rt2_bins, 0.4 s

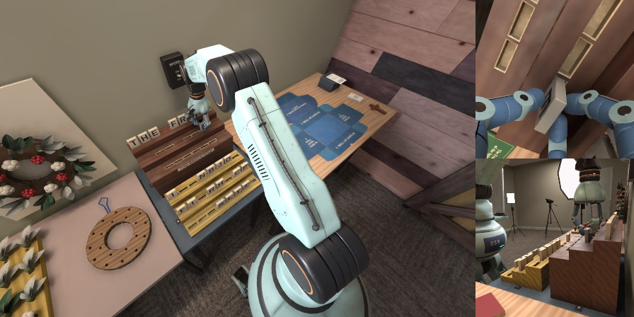R 620 -109 205, 1 0 -100, 100 0 1, 16, tips 0 -19 145, 11 10 144, -11 10 144. Base. Camera 29 164 790, 46 -37 -80, -63 -78 0

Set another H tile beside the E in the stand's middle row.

0 123 131 167 128 128 128 196 128 124 128 133 129 129 123 129 129 128 128 128
